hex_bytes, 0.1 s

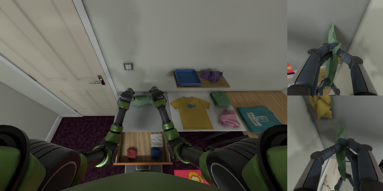R 76 757 522, -13 95 29, -7 29 -96, 0, tips 0 9 139, 12 16 143, -12 11 149. L -102 758 508, 12 95 30, -10 -29 95, 0, tips 0 3 145, 12 -3 147, -12 -5 147. Base. Head 0 55. Camera 1778, 0 82 57, 100 0 0

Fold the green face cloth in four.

8138A08178407FC7EDFFF80080080080080080080080080080E75E8187C37F8802FFF800800800800800800800800800800800800800800
